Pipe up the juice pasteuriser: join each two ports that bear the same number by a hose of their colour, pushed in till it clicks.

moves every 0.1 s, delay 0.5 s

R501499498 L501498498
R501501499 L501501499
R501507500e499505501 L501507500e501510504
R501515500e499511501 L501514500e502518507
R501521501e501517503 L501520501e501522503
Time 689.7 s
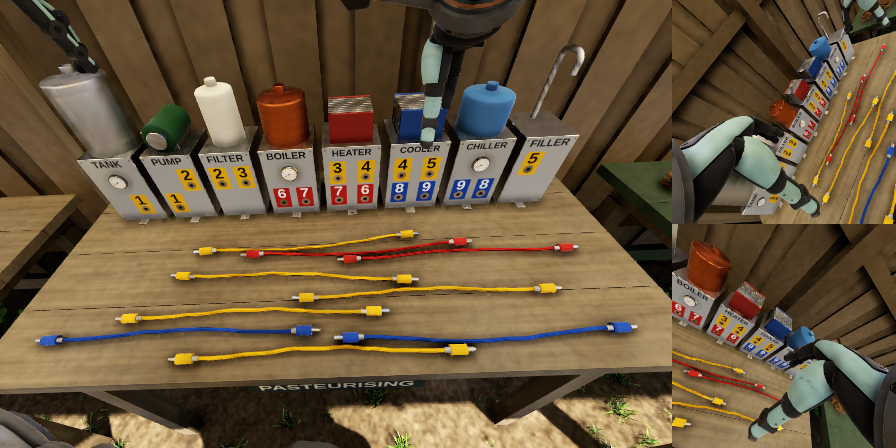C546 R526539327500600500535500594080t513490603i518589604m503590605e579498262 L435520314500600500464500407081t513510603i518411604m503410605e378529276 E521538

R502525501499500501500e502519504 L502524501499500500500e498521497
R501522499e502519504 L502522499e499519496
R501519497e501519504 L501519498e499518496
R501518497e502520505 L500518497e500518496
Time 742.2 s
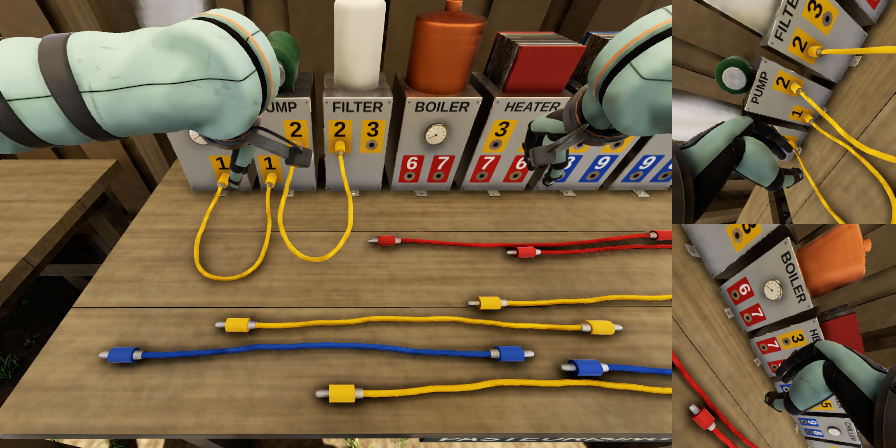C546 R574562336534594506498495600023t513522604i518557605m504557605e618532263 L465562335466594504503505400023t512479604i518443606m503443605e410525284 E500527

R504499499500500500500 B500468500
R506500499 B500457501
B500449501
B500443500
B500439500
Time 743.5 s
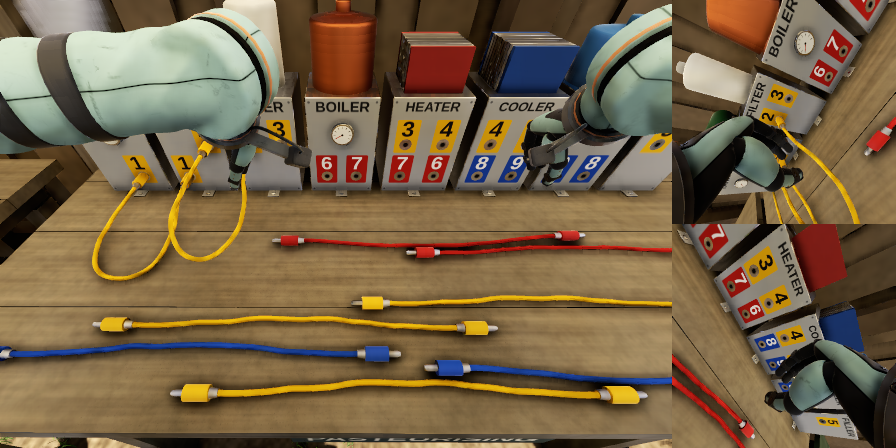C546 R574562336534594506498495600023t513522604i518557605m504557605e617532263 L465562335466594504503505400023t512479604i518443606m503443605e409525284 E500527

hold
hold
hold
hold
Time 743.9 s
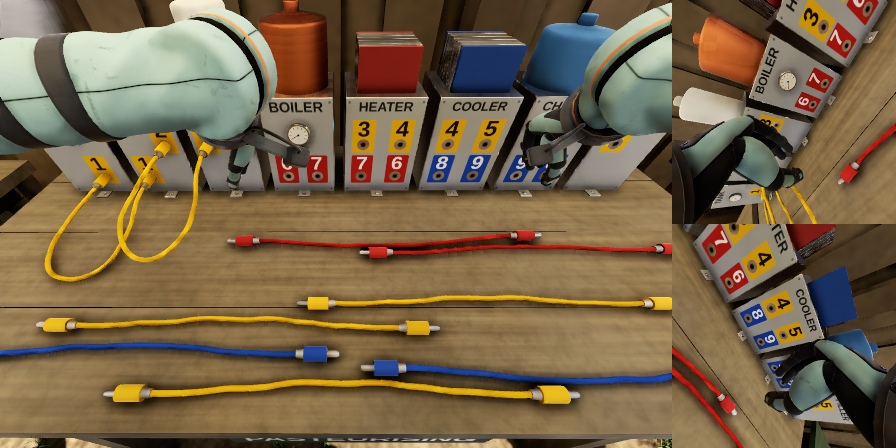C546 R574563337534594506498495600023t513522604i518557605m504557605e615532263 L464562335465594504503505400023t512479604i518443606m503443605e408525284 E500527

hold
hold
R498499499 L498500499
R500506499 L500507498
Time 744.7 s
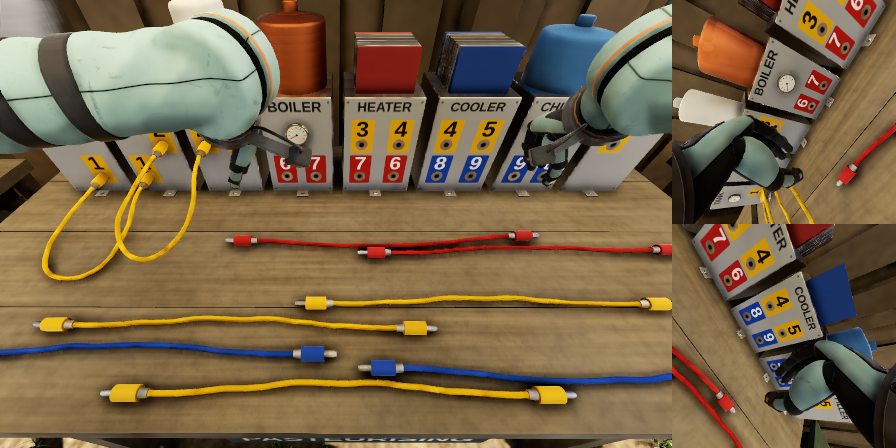C546 R574562336534594506498495600023t513522604i518557605m504557605e617532263 L465562335466594504503505400023t512479604i518443606m503443605e410525284 E500527

R501530499 L501530498
R501522499 L501522498
R500513499 L500514498500501500500
R500505499 L500506498
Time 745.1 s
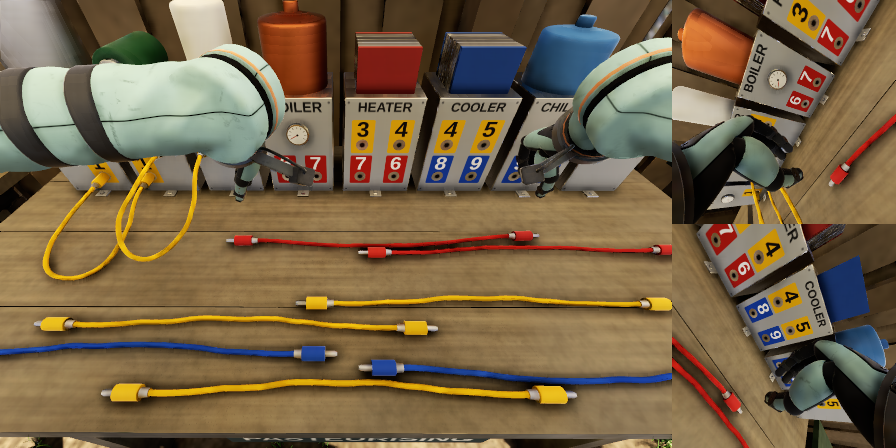C546 R575570337534594506498495600023t513522604i518557605m504557605e618535263 L466570335466594504503505400023t512479604i518443606m503443605e410528286 E500527

R500500499
hold
hold
R499498499
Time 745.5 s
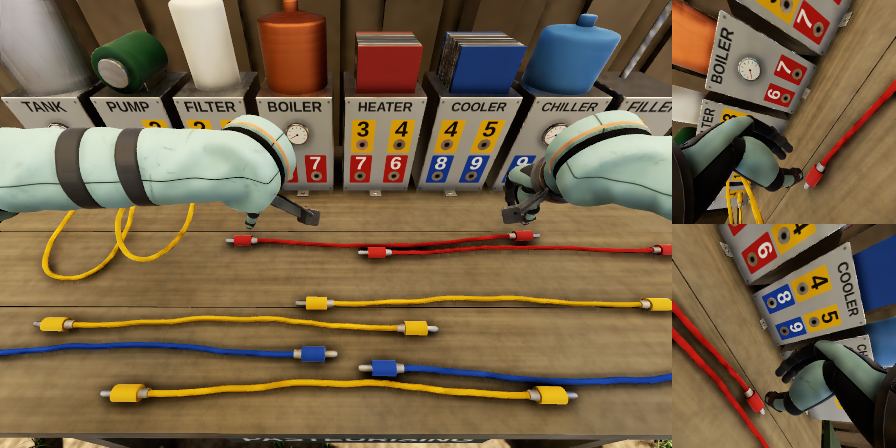C546 R576583337534594506498495600023t513522604i518557605m504557605e620540262 L466583335466594504503505400023t512479604i518443606m503443605e410535287 E500527

hold
L498499499
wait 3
R503506500 L497506499
R506514501 L495514499
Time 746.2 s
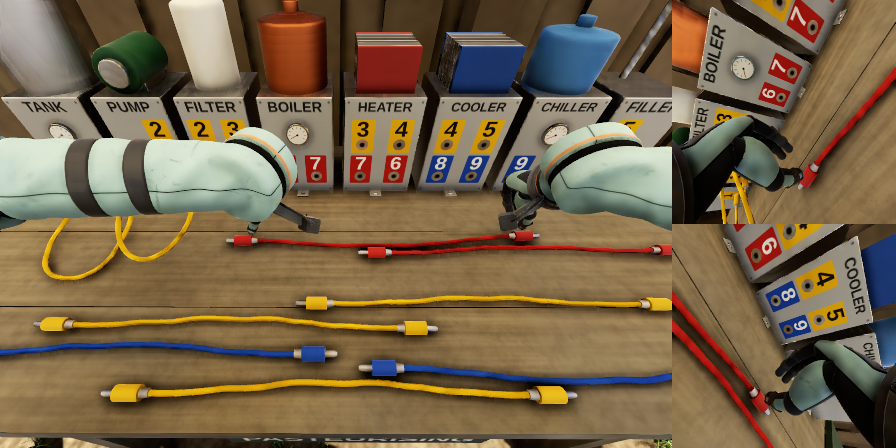C546 R576585337534594506498495600023t513522604i518557605m504557605e620541263 L467585335466594504502505400023t512479604i518443606m503443605e410537288 E500527

R506519501 L495518499
R504519500 L496519498
R502516499 L498516498
R500512499 L499512499
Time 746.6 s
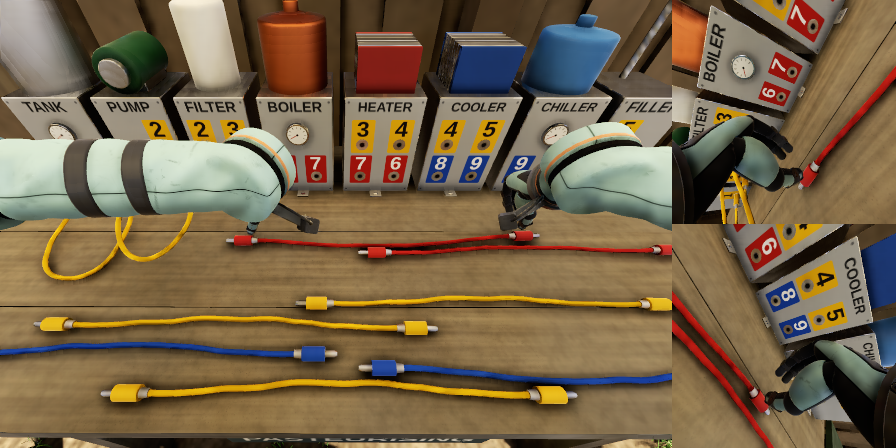C546 R576585337534594506498495600023t513522604i518557605m504557605e620541263 L466585335466594504502505400023t512479604i518443606m503443605e410537288 E500527

R499507499 L499506499
R499503499 L499503499
L500501499
hold
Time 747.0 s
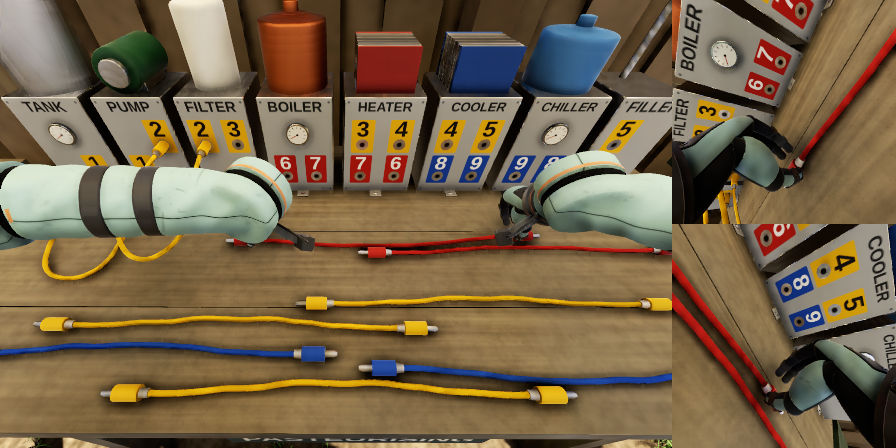C546 R579594337534594506498495600023t513522604i518557605m504557605e620544262 L464594335466594504502505400023t512479604i518443606m503443605e408541287 E500527

Li500501500
R501501500t502500501
Rt502502501i500498500m500498500 Lt501497501i500504500m500503500
Rt501504500i500496500m500495500 Lt501495500i500506500m500505500
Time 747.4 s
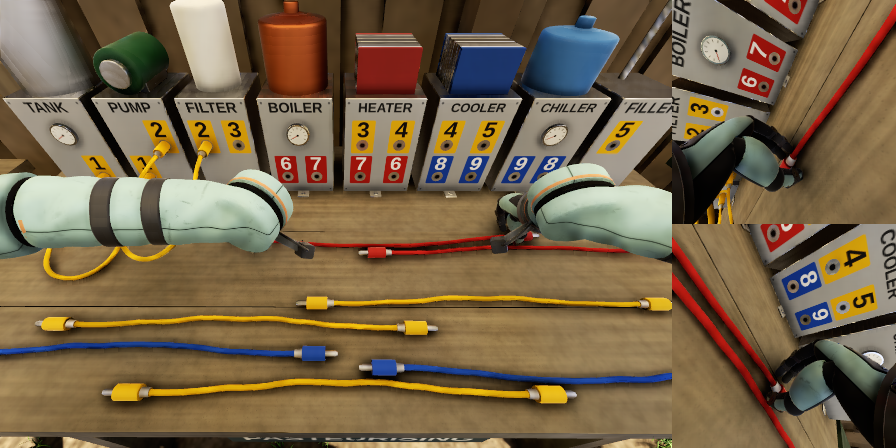C545 R579597338534594506498495600022t512522604i518557605m504557605e621546263 L464597335466594505502506400023t512478604i518443606m503443605e409544288 E500527

Rt501505500i500495500 Lm500505500
Rt501506500i500495500m500495500 Lt501493500i500507500m500506500
Ri500495500m500495500 Li501508499m500506500
Rt501501500i500495500m500495500 Lt500501500i501508499m500501500
Rt500499500i500494500m500501500 Li500509499
Ri500494499m500501499 Lt500501499i500508499
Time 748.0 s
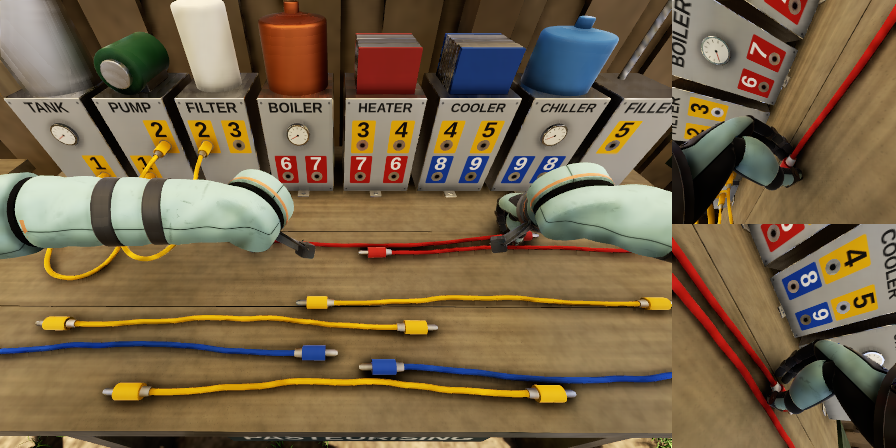C545 R579597338534594506498495600018t512524605i518555605m504554605e620546263 L464597335466594505502506400019t512477605i517445606m503446606e409544288 E500527

Ri500493499 Li500508499
Ri500492499 Lt500491498i500507497m500504498
Lt501484496i499511495m501506498
Rt501509498i500495498m500498500 Lt502479493i499513493m501508497
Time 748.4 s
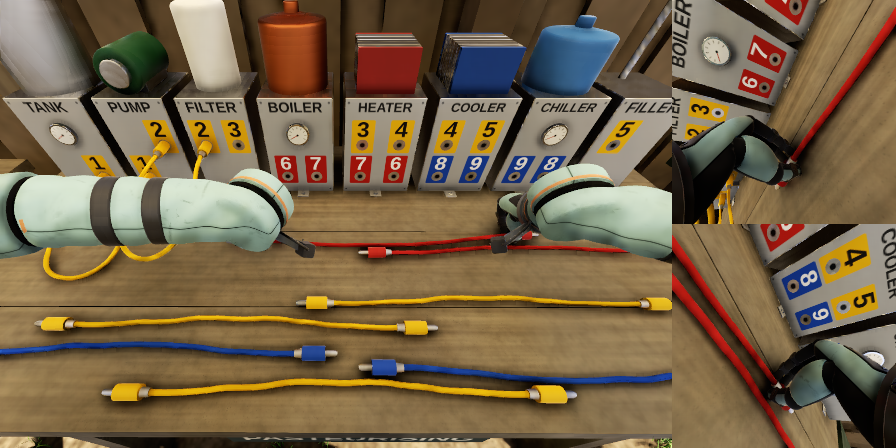C545 R579597338534594506498494600012t512527605i518551606m504551606e620546263 L464597335466594505502506400012t513474605i518449606m503449606e409544288 E500527

Rt502516495i499492496m500496499
Rt502522492i499488494m500494498
Ri499486494m500493498
Ri499486494
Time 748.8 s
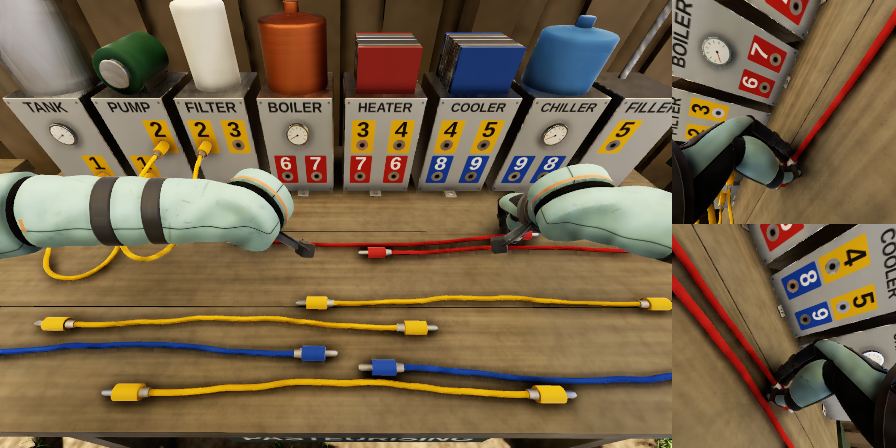C545 R579597338534594506498494600012t513525605i518547606m504552605e621546263 L464597335466594505502506400011t513474604i518453607m503449606e409544288 E500527

hold
Rm500494497
hold
R500498499 L500500498
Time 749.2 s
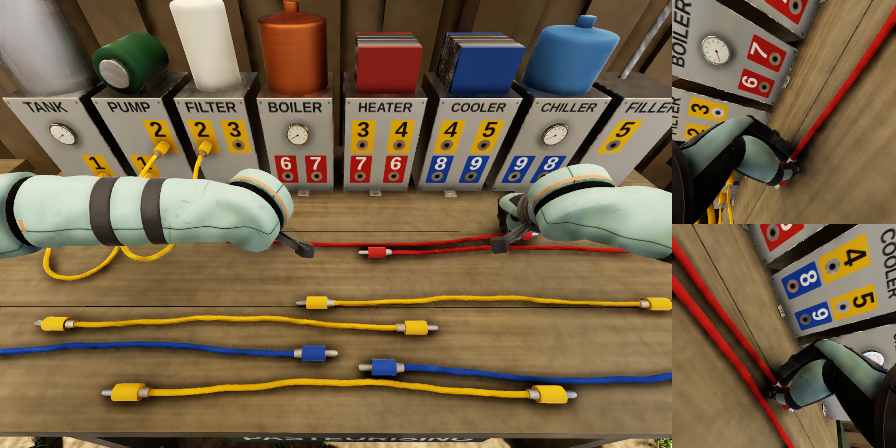C545 R579597338534594506498494600007t513529604i518547606m504551605e621546263 L464597335466594505502506400007t513471604i519454605m504449605e409544288 E500527

R500488499 L500490498500501500500
R500475499500498500500t502516494i500488495m501495498 L500476498500502500500
R499460497500494500500t501513496i500490496 L500460498500506500500t500487496i498509497m500506498
R498451495500489500500 L500450497500511500500
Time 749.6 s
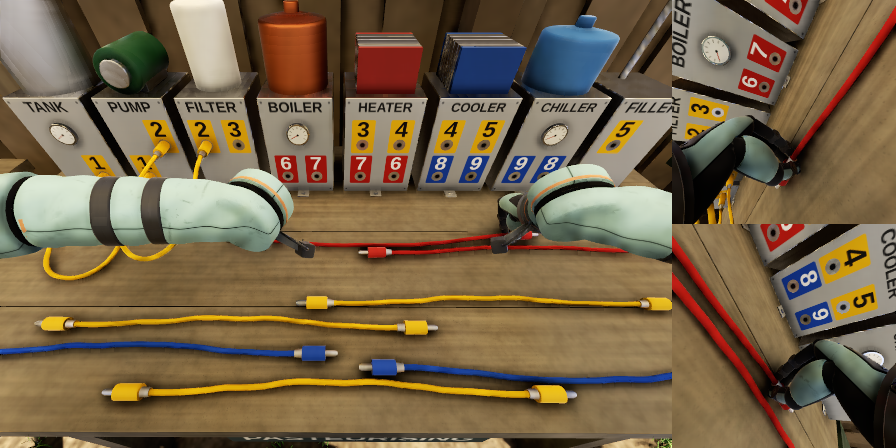C545 R579597338534594506497494600007t513529604i517547606m503551605e621546263 L464597335466594505502506400007t514471604i519454605m504449605e409544288 E500527

R493454494500481500500 L500454495500518500500
R488463494500475500500t501515495i498489496 L501464495500525500500t501485494i499511495m500507497
R481471494500472500500t501517494i498488495 L501472496499529500500t501482494i499512495m500508497
R475476493500472500500t501519493i498487495m500494498 L502476496499529500500t502481492i499513494
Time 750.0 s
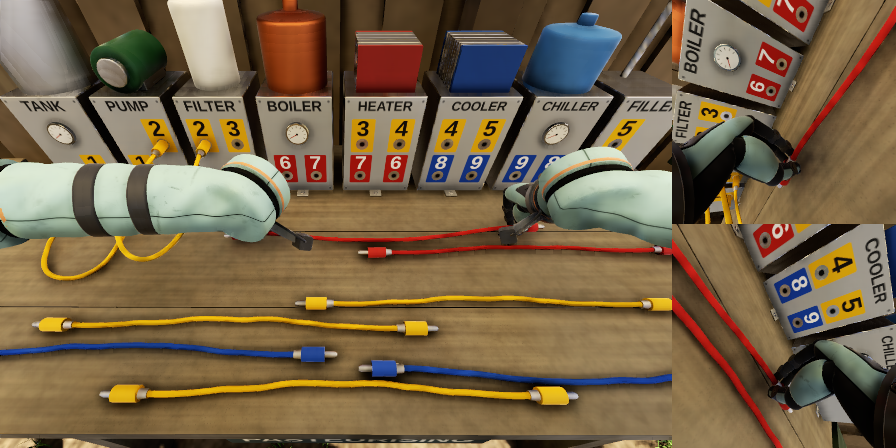C546 R579590337534594507495495600007t513529604i518547606m503551605e621544261 L464590334466594506499506400007t514471604i519454605m504449606e408541287 E500527

R470478493500472500500i499486494e497496504 L503478496500529499500t502481493
R466480493500472500500e495497510 L504480495501529499500
R461483494500472500500t502520492e491501516 L508483496501529500500
R455486495501472501500 L513487497501529499500
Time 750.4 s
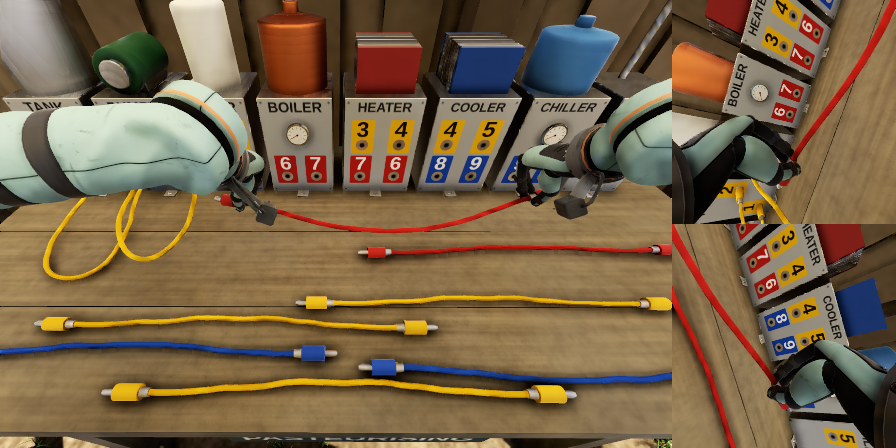C545 R575572336530594517464495593007t513529604i518546606m504551605e623537256 L465572334469594516468506405007t513472604i518454605m504450606e401535282 E500527

R449489498502473502500t502518494i498488495 L518490499502529498500
R444494499502474503500t501516494i498489495m500495498 L523493501502528498500
R442498500502475503500t501515495i499489496 L527498503503525497500
R442504503503478503500t502517494i500488495m500494498 L529504505503523497500
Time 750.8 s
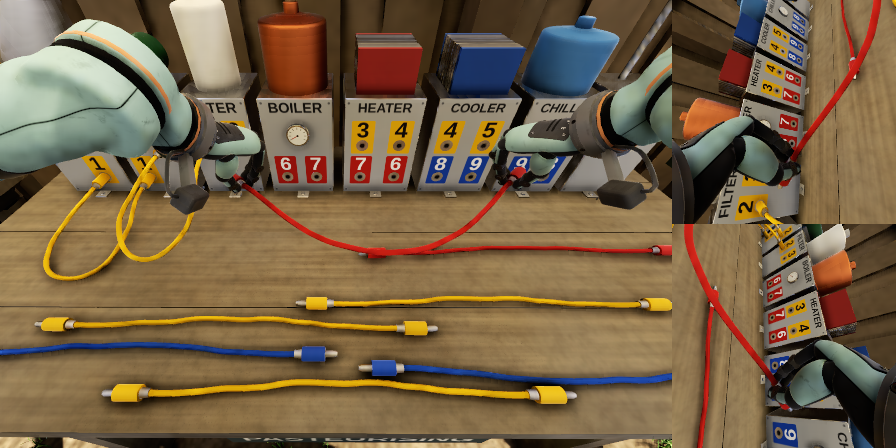C545 R561563334521594528428495569007t513529604i518546606m504551605e623534256 L468563332480594528430506429007t513472604i518454605m504450606e393536277 E500527

R446514508503480504500t502519493i500486495 L527514508503521497500
R453525512502483504500t502520492i499486494m500493497 L524525513503518497500
R469538519502489502500 L516537520502512498500
R486547524501495501500 L508546524501505499500
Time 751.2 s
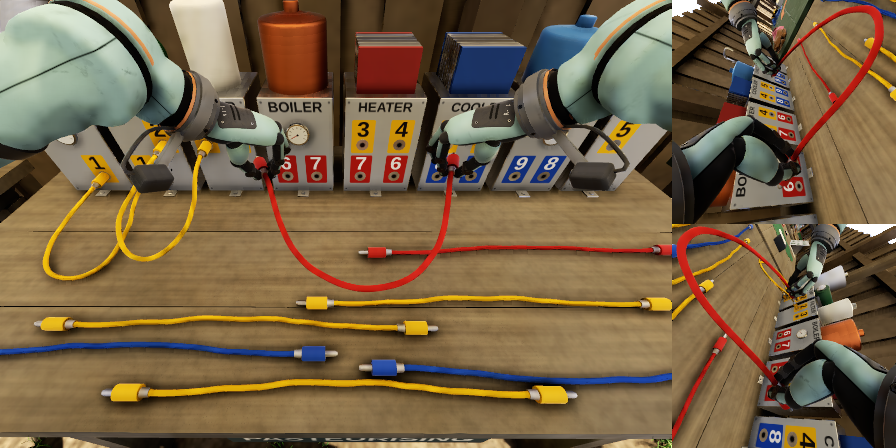C546 R537559333504593536407491534007t512529604i517546606m504551605e616537267 L477559333496593536407510465007t513472604i518454605m504450606e394540278 E500527

R496545526 L503544526
R501536526 L500536525
R502524522501501500500 L499523521
R502513516 L499512515501500501500
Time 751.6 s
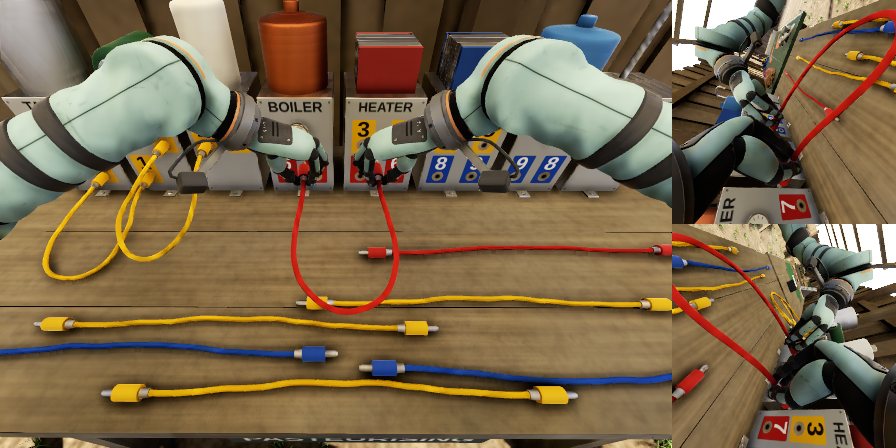C546 R514568338489592538401486506007t512529605i519545606m504551605e602547281 L489568338512592538401515494007t513472604i518454605m504450606e402551284 E500527

R502505508 L500504507
hold
Rt502518494i498488495m500494498
Rt502515495i498490496m500495498
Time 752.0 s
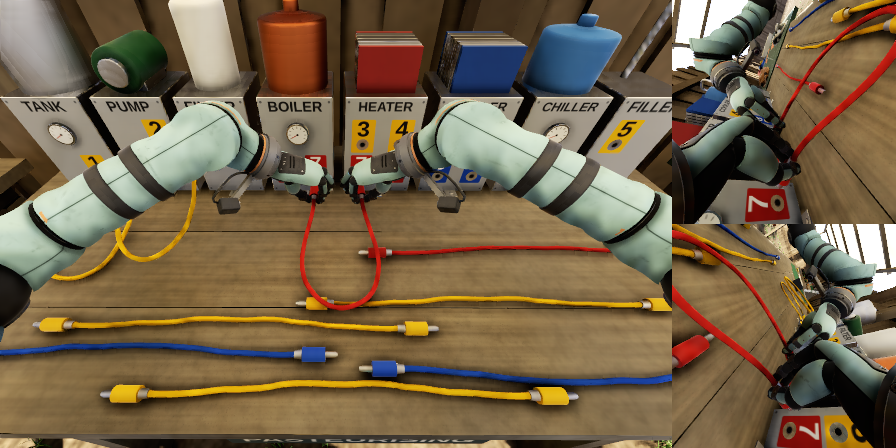C546 R512586350487592538401485503007t512529605i519545606m503551605e594559285 L491586350513592538401515497007t513472604i518454605m504450606e409563286 E500527

hold
Rt502515495
hold
R501499499
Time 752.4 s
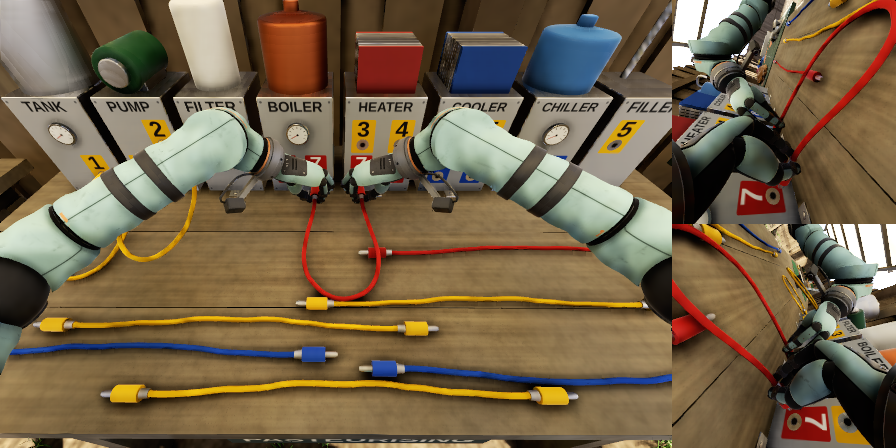C546 R512589353488592538401485503007t512529605i519545606m503551605e591562286 L491588353513591539401515497007t513472604i518454605m504450606e412565287 E500527

hold
hold
hold
R502498504 L500497506
R503498510 L500496512
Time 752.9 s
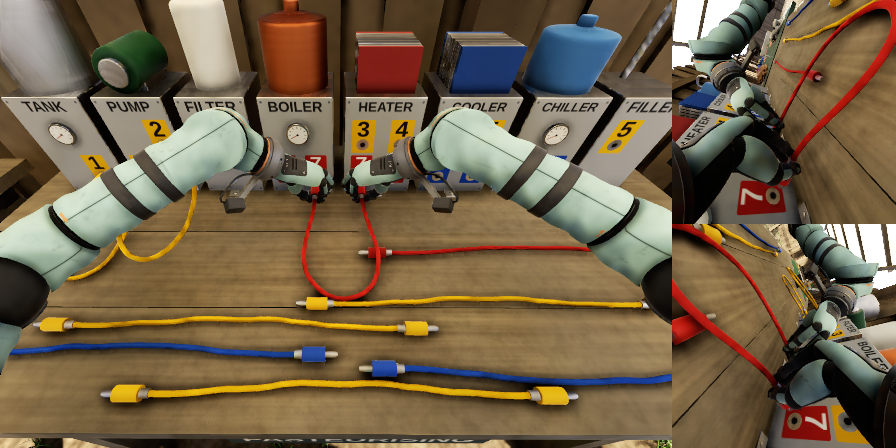C546 R512589353488592538401485504007t512528605i517546606m503551605e591562286 L491588353512591539401515497007t513472604i518454605m504450606e412565287 E500527

R502498510t502516494 L500497511
R501499507t502518494i499488495m500494498 L500498508
R500498505t502516494i500489495 L500498506
R500498505t502515495i500490496m501495498 L500498505
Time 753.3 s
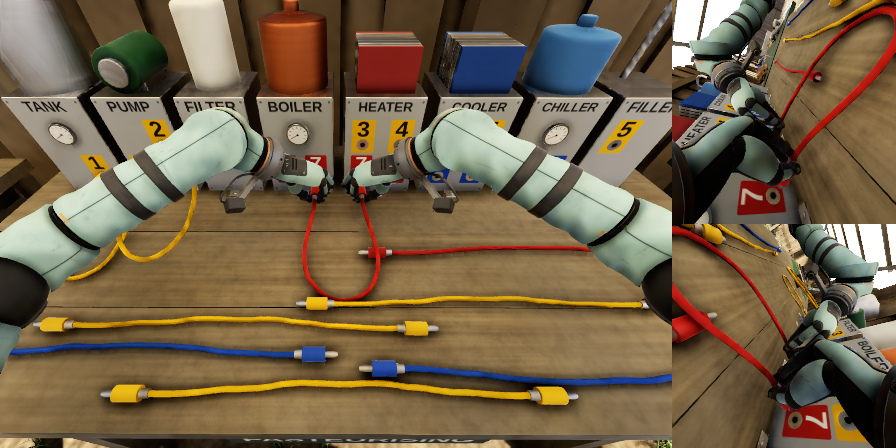C546 R512589354488592538401485504007t512528605i517546606m503551605e591562286 L490588354512591539401515497007t513472604i518454605m504450606e412565287 E500527

R499498506501503500500m501495498 L500500505
R497498505501506500500 L499502505500501500500
R498499504t502516495i498489496e495496503 L499502504
Rt502518494i498488495m500494498
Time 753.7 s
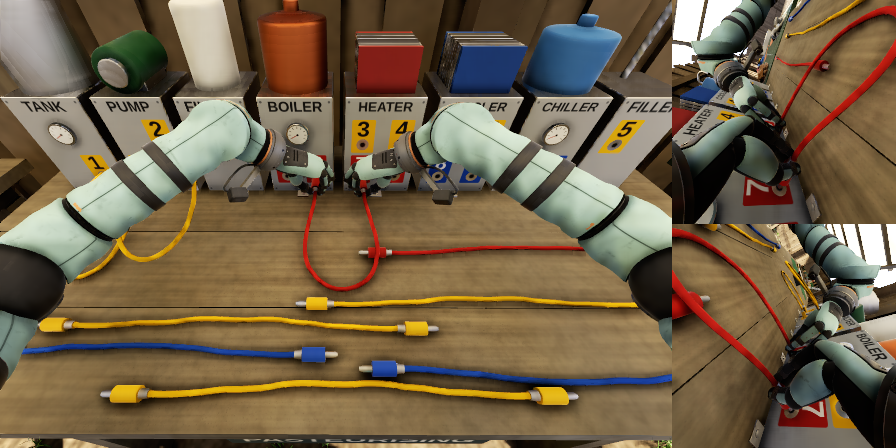C546 R513589358488592538401485504007t512529605i517546606m503551605e589562287 L491588359513592538401515497007t513472604i518454605m504450606e415564289 E500527

Rt502520492i498487494m500493497
Rt501521492i499486494
Rt502522491 Lt501480492i498514494m500508496
R501500504500501500500t503529486i501480490m500491496 L499500503t502472487i498518491m500511495
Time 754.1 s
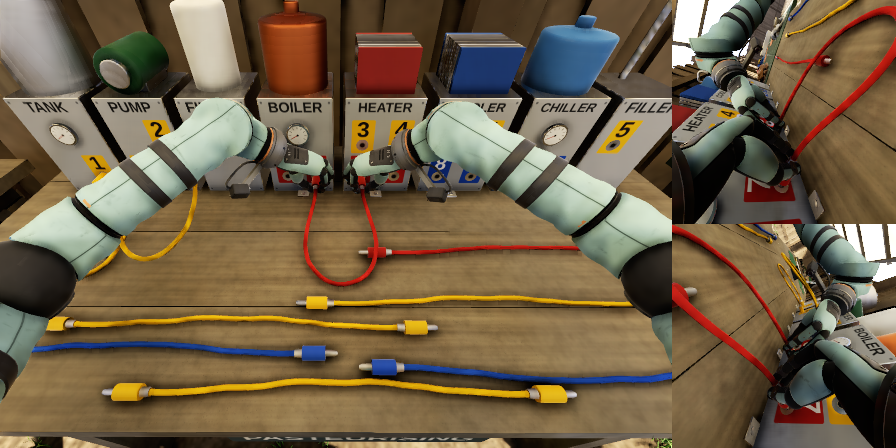C545 R513589361490591539401485508007t513528605i518546606m504551605e587562289 L491588362513591538401515498007t514472604i518454605m504450606e418565291 E500527

R502501507t503530486m500490496 L498501506t503471486i499519490
R502501508 L498501508i501520490m501511495
R503501509 L497501510
R504502512 L497502512
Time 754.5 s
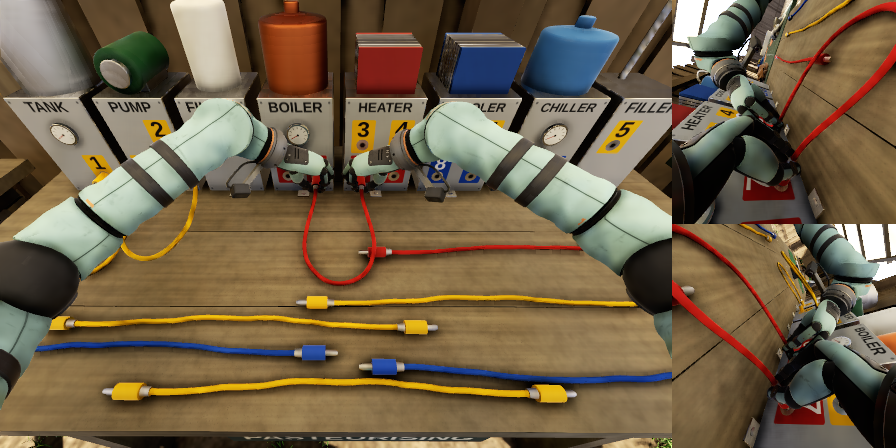C545 R512589361490591539401485508007t513528605i515546606m504550605e587561289 L491589362513591538401515498007t514472604i518454605m504450606e418565291 E500527

R504503514 L497504514
R504504515 L497504513500499500500
R504504516 L496504514
L495504514
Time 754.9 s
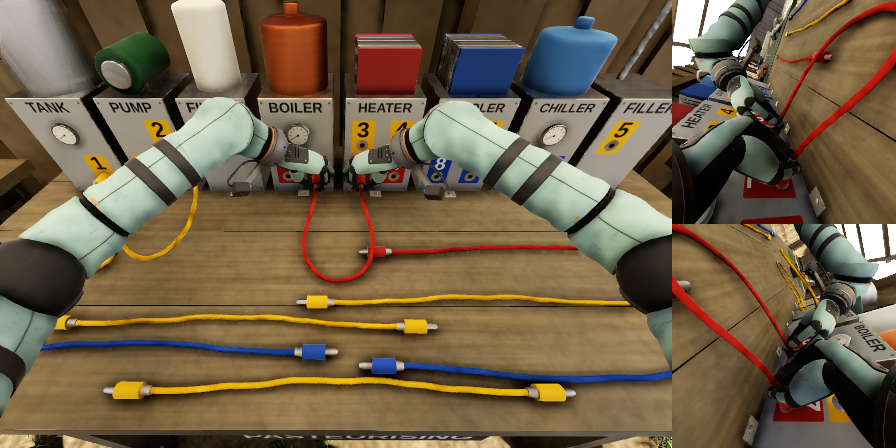C545 R513589363490591539402485509006t514529605i517546606m503550605e585561291 L490589364513591538401515499006t515471604i517454605m504450605e420565292 E500527

hold
hold
R503502505 L497502506t498474488i498520490
R501500499t499526488i499481491m501491496 L499500500t498476490i498519492m500511496
